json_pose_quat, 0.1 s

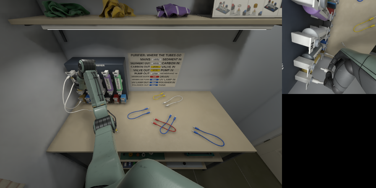R 760 -388 341, 98 8 -18, -18 1 -98, 0, tips 22 42 128, 25 67 130, 8 54 74, -14 53 67. Base. Head -63 43. Camera 67 -74 758, 33 -66 -68, -89 -45 0
{"arm": {"position": [0.760, -0.388, 0.341], "rotation": [0.478, -0.557, 0.528, -0.427], "gripper": 0.000, "thumb": [0.022, 0.042, 0.128], "index": [0.025, 0.067, 0.130], "middle": [0.008, 0.054, 0.074], "ring": [-0.014, 0.053, 0.067]}, "base": [0.000, 0.000, 0.000], "head": [-1.108, 0.749]}

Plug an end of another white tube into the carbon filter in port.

{"arm": {"position": [0.763, -0.394, 0.339], "rotation": [0.478, -0.557, 0.528, -0.426], "thumb": [0.025, 0.054, 0.121], "index": [0.027, 0.055, 0.124], "middle": [0.008, 0.055, 0.074], "ring": [-0.013, 0.053, 0.066]}, "head": [-1.105, 0.749]}
